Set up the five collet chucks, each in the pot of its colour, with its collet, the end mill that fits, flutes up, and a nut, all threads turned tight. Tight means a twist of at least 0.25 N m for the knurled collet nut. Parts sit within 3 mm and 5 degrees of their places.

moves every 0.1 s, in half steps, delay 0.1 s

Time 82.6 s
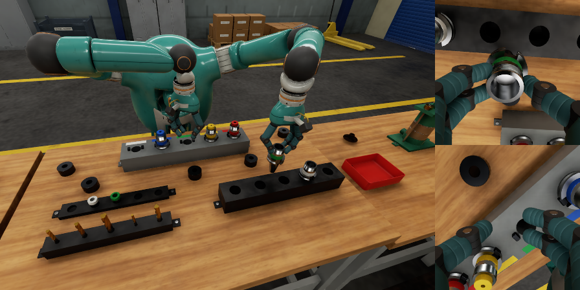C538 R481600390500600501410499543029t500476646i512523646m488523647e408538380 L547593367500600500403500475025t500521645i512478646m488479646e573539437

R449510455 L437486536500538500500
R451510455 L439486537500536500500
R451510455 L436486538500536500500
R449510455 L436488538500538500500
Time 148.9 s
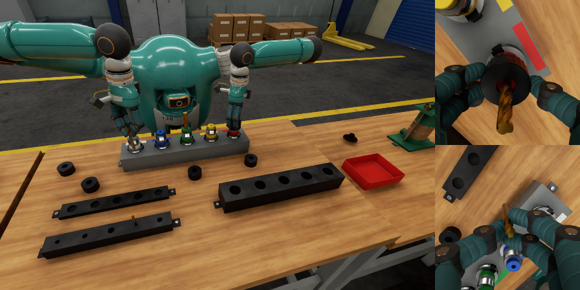C538 R446586375494600500416495554000t500493644i512509647m488502644e375535387 L523605416499600499543502590038t500527645i512472646m488473646e588550454

R531488554500500500500 L499500497501568498500
R525488546 L498500499500558500500
R528490549501500503500 L500500500500548500500e507526494
R535490558 L500500500500528500500
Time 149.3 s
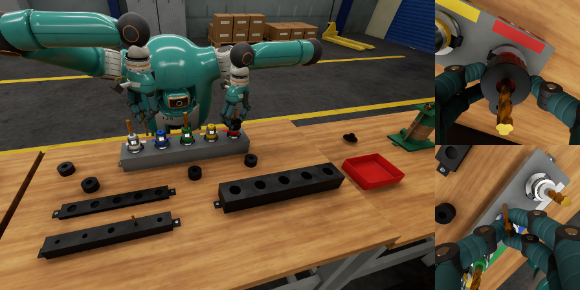C538 R454583389493600499416494554000t500493644i512509647m488502644e383529387 L523605416499600499584501554038t500527645i512472646m488473646e588554453

R536494563
R528502549
R516508530
R508506514502500501500 L500500500500500500500
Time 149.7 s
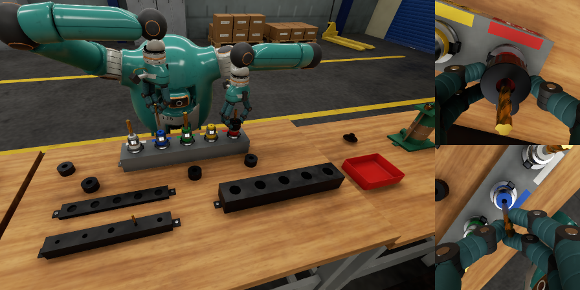C538 R460583400493600500416494554000t500493644i512509647m488502644e391526387 L523605416499600499586501551038t500527645i512472646m488473646e588555452

hold
hold
hold
hold
R497510490499500504500t500508497i500486494
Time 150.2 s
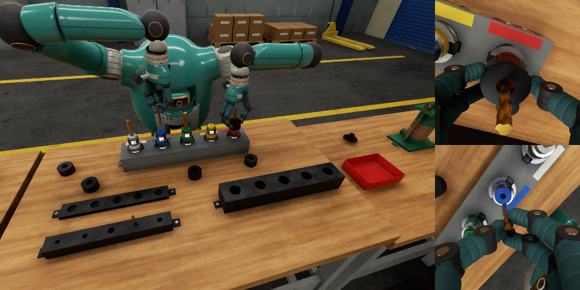C538 R460583401492600500416493554000t500493644i512509647m488502644e391526387 L523605416499600499586502551038t500527645i512472646m488473646e588555452

R496518483498500506500
R496520488500500504500
R498518495
R500510500499500502500
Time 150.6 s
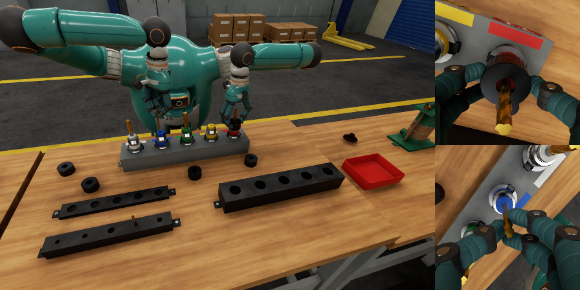C538 R459587398489599500417491555000t500492645i512508647m488502644e392527386 L523605416499600499586501551038t500527645i512472646m488473646e588555452

hold
R500500500
hold
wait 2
R503500503
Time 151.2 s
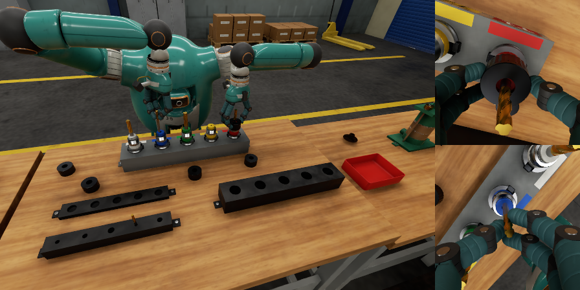C538 R459588398488599500417491555000t500492645i512508647m488502644e393528386 L523605416499600499586501551038t500527645i512472646m488473646e588555452

R504500506
R504500506
R501502503 Lt500471489i500524492
R500504500
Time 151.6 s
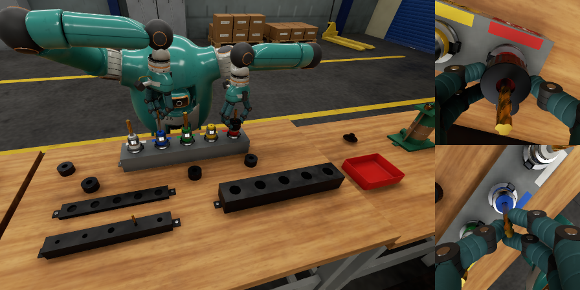C538 R460588399488599500417491555000t500492645i512508647m488502644e394528386 L523605416499600499586502551038t500527645i512472646m488473646e588555452

R500506500
R500506500
R500504500
hold
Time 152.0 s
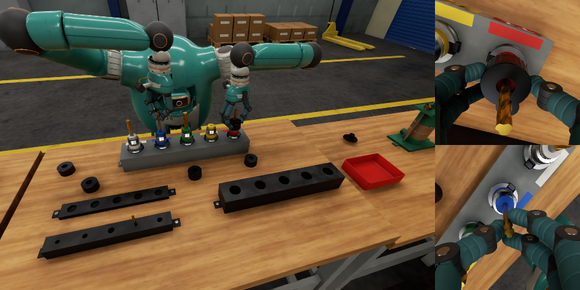C538 R460589399488599500417491555000t500492645i512508647m488502644e394528385 L523605416499600499586501551038t500527645i512472646m488473646e588555452

hold
R497510501500500496500
R496520500499500491500
R496524499e487506499
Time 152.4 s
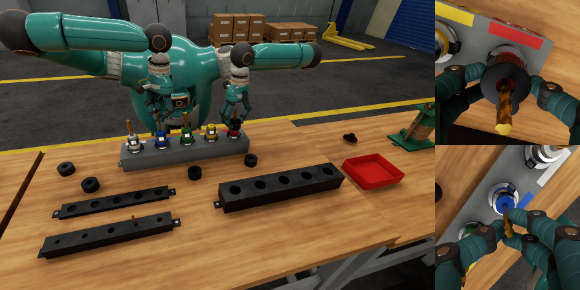C538 R460591399491600499417492555000t500492645i512508647m488502644e393529385 L523605416499600499586502551038t500527645i512472646m488473646e588555452

R498524499
R500522500
R500516500
R500508500
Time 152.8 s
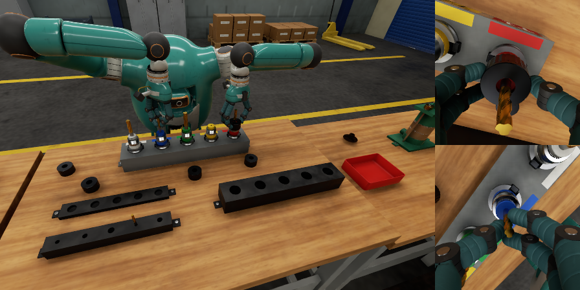C538 R460596399492600499416494555000t500492645i512508647m488502644e391530384 L523605416499600499586501551038t500527645i512472646m488473646e588555452

hold
hold
Rt500506497i500489495m500498499 L500500500500498500500t500478492i500519494m500519494
Rt500502499i500496498m500499499 Lt500492498i500507499m500506499
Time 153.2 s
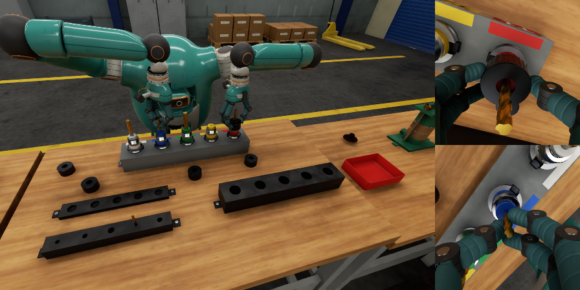C538 R460596399492600499416494555000t500492645i512508647m488502644e391531384 L523605416499600499586501551038t500527645i512472646m488473646e588555452

Rt500499500i500501500m500501500 L500500500500498500500t500501500i500499500m500499500
Rt500498500i500502500m500503500 L500500500500492500500t500502500i500498500m500498500
Rt500497500i500503500m500504500 L500502500500456500500t500503500i500497500m500497500
R500496500t500496500i500504500m500505501 L500502500500420500500t500503500i500496500m500496500
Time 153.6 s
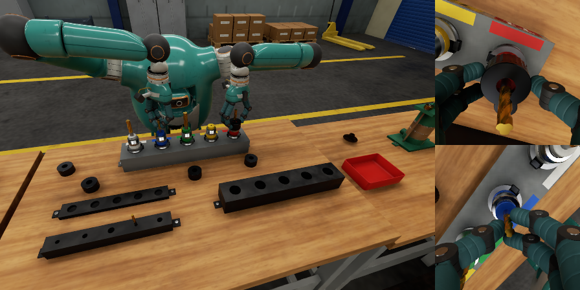C538 R460596399492600499416494555000t500490645i512511648m488503644e391531384 L523605416499600499581501558043t500530645i512470647m488470647e588555452

R500486500t500494500i500505499m500509502 L497500501499402502500t500506500i500495500m500495500
R500472500m500509502 L497498501499396502500t500505500i500497500
R500460500 L499500502499394502500i500498500e496486505
R500456500i500501500m500504501 L500500500500394500500
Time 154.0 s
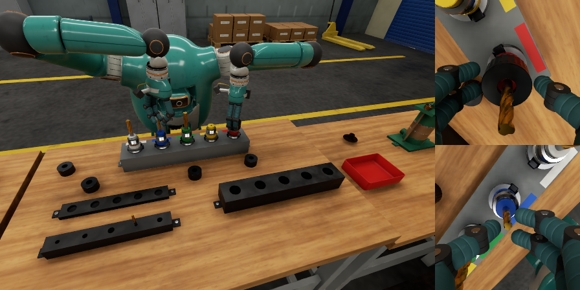C538 R460591399492600499416494555013t500484645i512516647m488513646e391529385 L522605416499600499511501599053t500536645i512466646m488466647e588553453

R500472500 L498498499500394500500
R500490500 L498500499499396502500
Rm500501500 L498500499499394502500e500486506
L500500500499396502500
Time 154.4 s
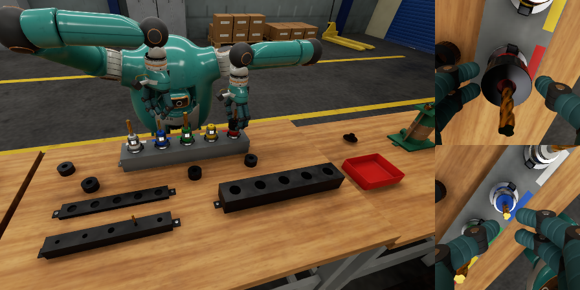C538 R459587399492600499416494555015t500484645i512516647m488514646e390528386 L522605416499600499444500583054t500536645i512465646m488465647e588552453

L500500500500396500500
L498500499500396500500
L499500497499394502500e497488503
L499500497499396502500
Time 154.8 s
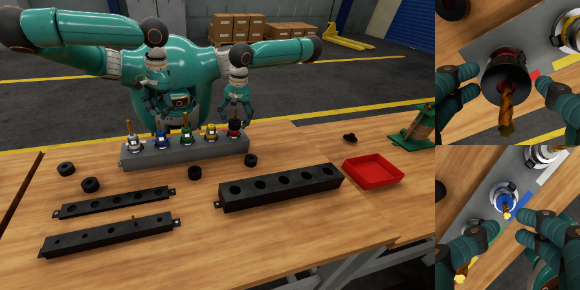C538 R460587399492600499416494555015t500484645i512516647m488515646e391528386 L522605416499600499402499518054t500536645i512465646m488465647e587549453

L500500500500394500500
L500500500500394500500e499488504
L501500498499396502500
L501498498499394502500
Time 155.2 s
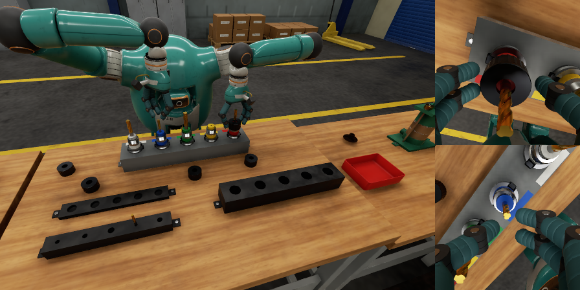C538 R460587399492600499416494555015t500484645i512516647m488515646e391528386 L522605416499600499419499442054t500536645i512465646m488465647e587547454

L500498500500394500500
L500500500500394500500e499488504
L502500501499396502500
L503500499499394502500
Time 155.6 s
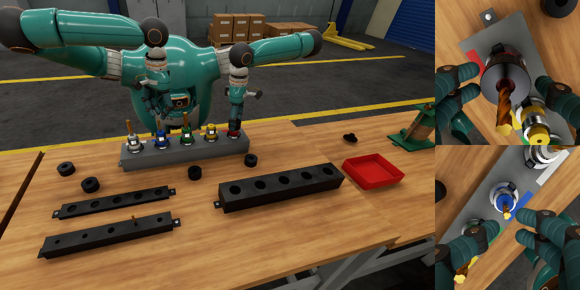C538 R460587399492600499416494555015t500484645i512516647m488515646e391528386 L522605415499600499486499401054t500536645i512465646m488465647e586545454

L502500501499396502500
L500500500500394500500e496488500
L500500500502396501500
L500500500499394502500
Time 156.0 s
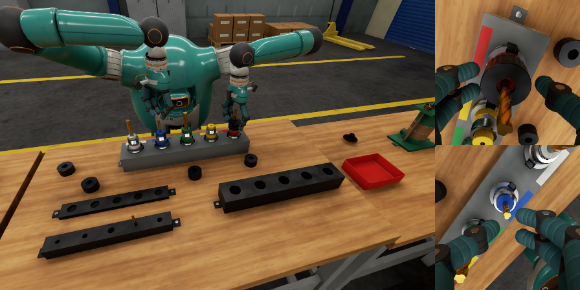C538 R460587399492600499416494555015t500484645i512516647m488515646e391528386 L522604415499600499561499421054t500536645i512465646m488465647e586543456

L502500501499394502500e498492506
L502500501499402502500
L500500500500440500500
L500500500500480500500
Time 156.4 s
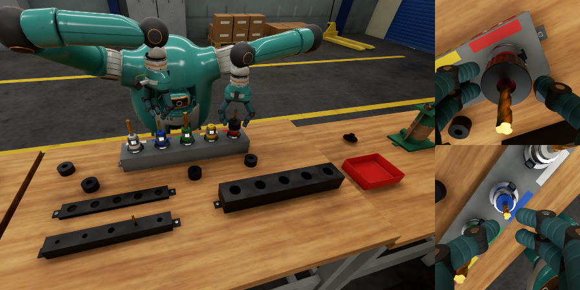C538 R460587399492600499416494555015t500484645i512516647m488515646e391528386 L522605415499600499599501484054t500536645i512465646m488465647e586542456

hold
hold
R501498487 L500500500500502500500t500496500i500504500m500504500
R499496474t500503499i500497499m500498499 L500500500500504500500t500495500i500505500m500505500
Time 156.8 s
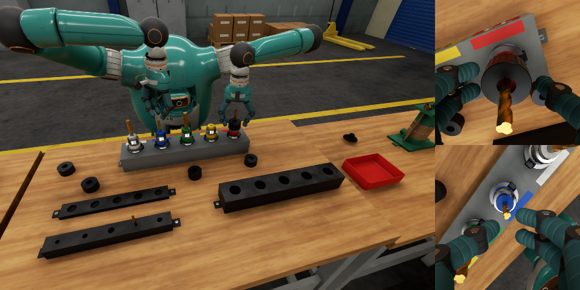C538 R460587399492600499416494555015t500484645i512516647m488515646e391528386 L522605415499600499599501485054t500536645i512465646m488465647e586542457

R498498465501500498500t500499500i500499500m500501500 Li500505500m500505500
R496500460t500503499i500498499m500498500 Lt500495500i500505500m500505500
R495502451t500505498i500496499m500496499 Lt500495500i500505500m500505500
R498506444499500497500t500507498i500495499m500495499e491510496 L500500500500508500500t500495500i500500501m500505500
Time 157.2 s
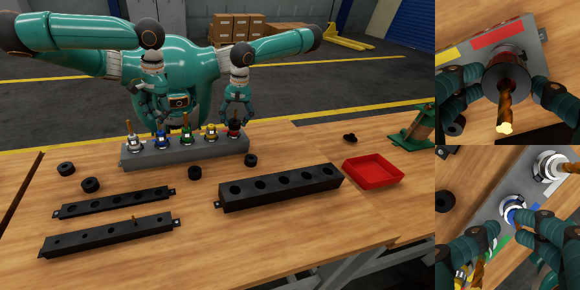C538 R459586391493600500416495555012t500485645i512514646m488514646e389530385 L522605415499600499599501484043t500530645i512470647m488471647e586542457

R497510441t500498501i500501501m500501501 L500500500501542498500t500495499i500504499m500504499
R496510438t500495502 L500500500501578498500t500484495i500513496m500512497e499500497
R496512437501500498500 L500502500500598500500t500474490i500522493m500520494
R496512437 L500500500500602500500t500471488i500524492m500523492
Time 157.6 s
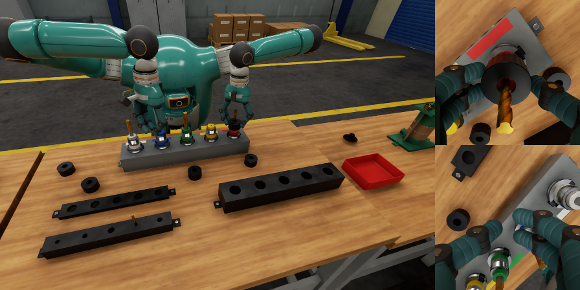C538 R458589375495600500416496555012t500485645i512514647m488514647e387534383 L522605415499600499579500438039t500528645i512472646m488473646e586542456

R496514437499500497500m500501500 L500500500501604498500t500471488i500525492m500523492
R496514437 L498500499501604498500
R496516437499500497500 L500500500501604498500e500504496
R496516437 L500500500498604499500
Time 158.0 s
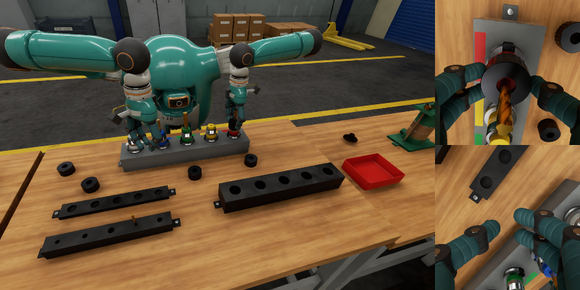C538 R458592363496600500416497555013t500484645i512514647m488514647e387537382 L522605415499600499521500402038t500527645i512472646m488473646e586544455

R496518437499498497500 L500500500498604499500
R498518437 L500500500501604498500
R498518437 L500500500501604498500e498504495
R498518439499500497500e518512492 L501500498500602500500
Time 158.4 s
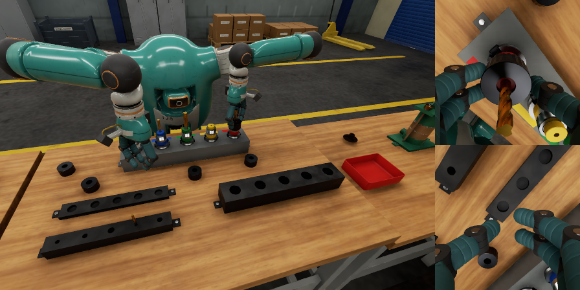C538 R457596347498600500416498554013t500484645i512514647m488515647e391542379 L522605416499600500437499422038t500527645i512472646m488473646e587546454

R495520440 L501500498498602499500
R497520441499500497500 L501502498498604499500
R498524444501500498500 L501502498500604500500
R496522449 L501502498500604500500e499506497
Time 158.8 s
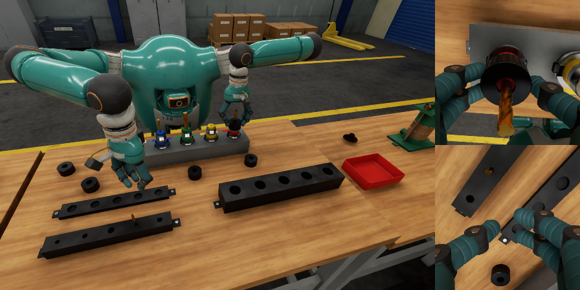C538 R456601334500600500416500554013t500484645i512514647m488515647e395546377 L522605416499600499401499489038t500527645i512472646m488473646e587549454

R497522458 L499502497500604500500
R499520468499500497500 L499502497498604499500
R498520476 L501502498498604499500e501510498
R498516482 L501502498500598500500
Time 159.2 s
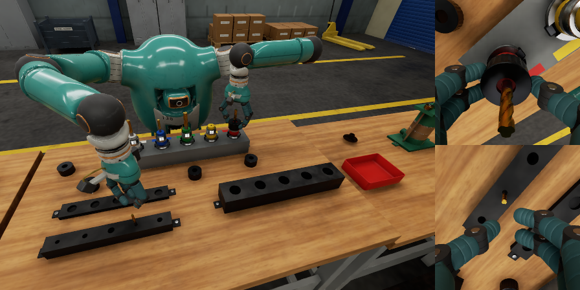C538 R456605327501600501416500554013t500484645i512514647m488515647e399549376 L522605416499600499416500555037t500527645i512472646m488473646e587550453

L499502497500560500500
L499502497500522500500
R501500498
hold
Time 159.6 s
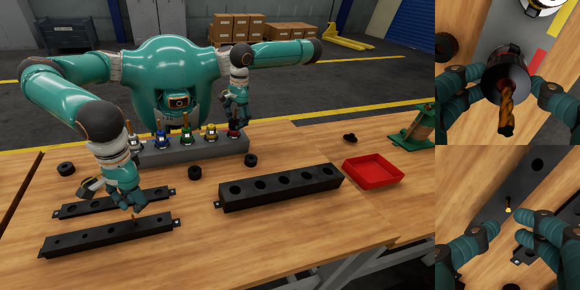C538 R456606326501600500416501554013t500484645i512514647m488515647e400551375 L522605416499600499441500581037t500527645i512472646m488473646e588551453

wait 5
R499502497
hold
hold
R500500500
R500508500500502500500 L499502497500520500500
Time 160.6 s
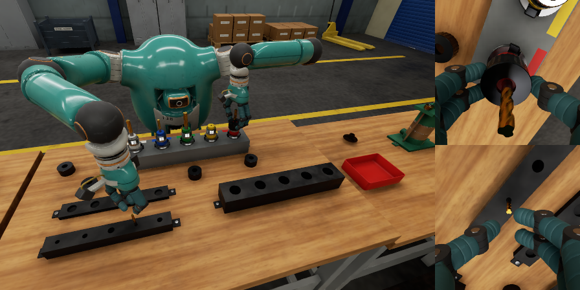C538 R456607325501600500416501554013t500484645i512514647m488515647e400551375 L522605416499600499441500581037t500527645i512472646m488474646e588551453

R500522500500504500500 L499502497500550500500e499502497
R498534499500508500500 L499502497500554500500
R500540500500508500500 L498502499498530499500
R500540500500508500500
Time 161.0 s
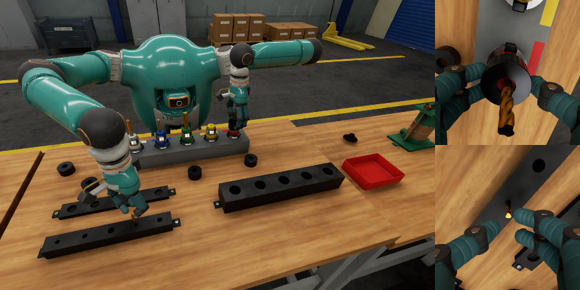C538 R456612325501600500418501558013t500484645i512514647m488515647e399554375 L523605416499600499466500594037t500527645i512472646m488474646e588552453

R500532500500508500500 L496502499500504500500
R500520500
hold
hold
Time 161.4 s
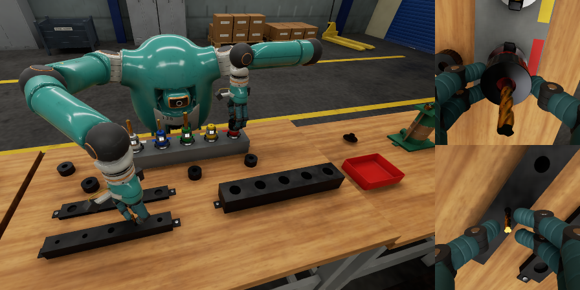C538 R456618326501600500421500561013t500484645i512514647m488515647e399556374 L523605416500600499466501594037t500527645i512472646m488474646e588552453

hold
Rt500505500i500495500m500495500 L496500499t500485496i500513497m500511497
Lt500501500i500501500m500501500
Rt500505500i500495500m500495500 Lt500501500i500499500m500499500
Rt500505500i500495500m500495500 Lt500502500i500497500m500497500
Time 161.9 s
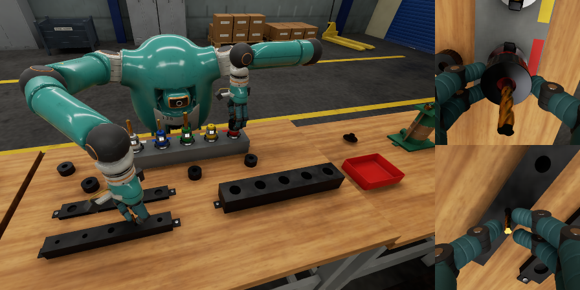C538 R456618325501600500421500561005t500488645i512510647m488511647e399556374 L522605416500600499467501594040t500530645i512472646m488473646e588552453

Rt500505500i500495500m500495500 L498500499t500502500i500496500m500497500
Rt500505500i500495500m500495500 L500498500t500506500i500494500m500493500
Rt500503498i500496498m500498499 L500488500t500507500m500493500
Rt500507496i500493496m500496497 L500476500t500505500m500495500
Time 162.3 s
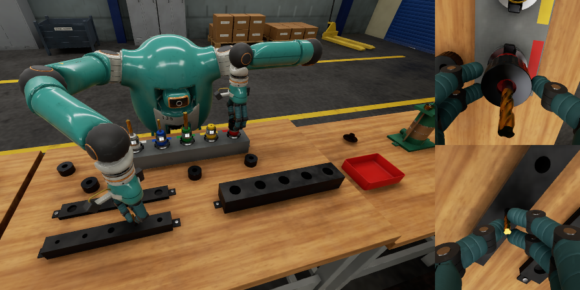C538 R455618325501600500421500561000t500492646i512508648m488506647e399556374 L522605416499600499468501595047t500532645i512468646m488469646e588552453

Rt500510494i500490494m500494496 L500470500i500498500
L500468500
Rt500509496i500489496m500495498 L500462500500498500500
L499458502500496500500
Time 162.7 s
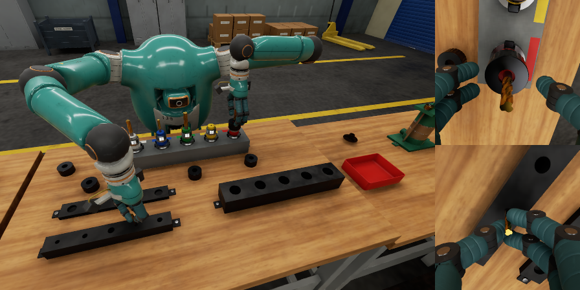C538 R455618325501600500421500561000t500494644i512507646m488502644e399556374 L522598416499600499468501595055t500537645i512465646m488465646e587549453

L500458500500494500500e496478505
R500496500 L503462499500494500500
R501480498 L504468500500494500500
R500462500 L505474498500494500500
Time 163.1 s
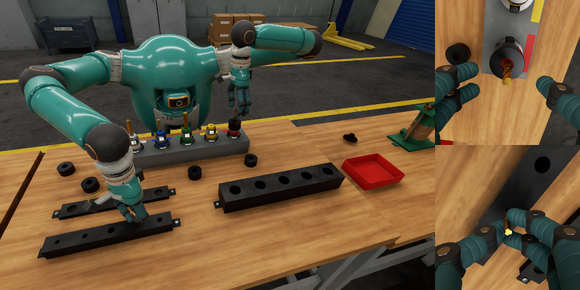C538 R455617325500600500421500561000t500493645i512507647m488502644e399555374 L522590416499600499464501593056t500537645i512464646m488465646e586545454

R502456505 L514478497500492500500
R506458511 L522482493500492500500
R516462530500498500500 L530484490502490501500
R528466549499496502500 L535486488502490501500
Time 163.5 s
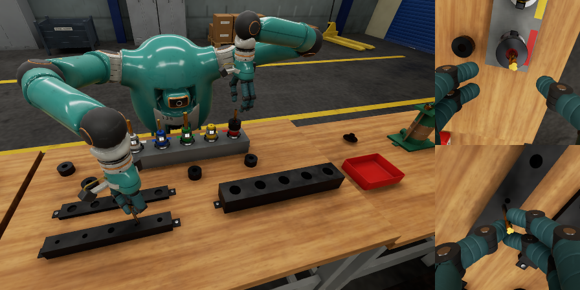C538 R456609327501600500421501561000t500493645i512507647m488502644e399551375 L525585415499600498459501591056t500537645i512464646m488465646e586544456

R538468568501496503500 L544486487500488500500
R546466582501496503500 L551488485501486498500
R548466587501494503500 L554488482501486498500
R548468587501494503500e517464513 L554488482500486500500
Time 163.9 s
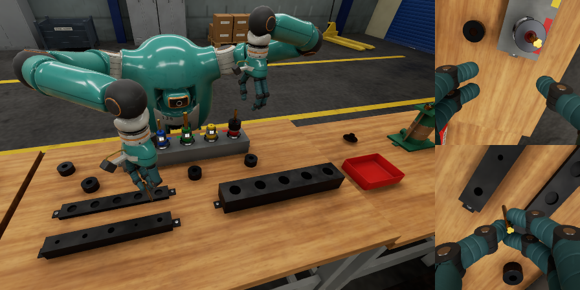C538 R464601341499600500419500559000t500494645i512507647m488502644e399546377 L534581412499600499451500587056t500537645i512464646m488465646e588545460

R548470587501494503500e524468511 L554490482500486500500
R548470587501494503500e531474510 L556492483498486499500
R548470587501494503500i500488494e534474511 L557492481498484499500
R548472587501496503500e538474512 L557494481500484500500
